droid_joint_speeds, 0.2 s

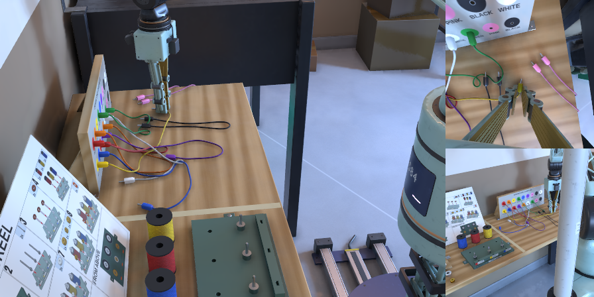R joints 34 53 95 0 32 -14, 722 -460 26, 0 0 -100, -33 -94 0, 12. Torso joints 160. Base. Camera 649 901 766, -6 -83 -56, -100 9 -2

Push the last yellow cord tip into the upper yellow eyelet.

[0.00, -0.04, 0.01, 0.00, 0.03, 0.00, 1.00, 0.000, 0.000, 0.000, 0.00]
